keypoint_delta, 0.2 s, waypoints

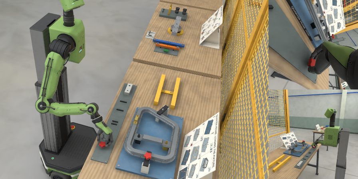R -68 1386 1161, -13 87 -48, 96 0 -27, 30, tips 15 21 124, 24 62 126, 6 70 125, -10 40 62. Base. Camera 1403, 5 63 77, 100 -8 0

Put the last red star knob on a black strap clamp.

R505471500510499495480499501t501512498i499492497m500496499r500500497 B500500500
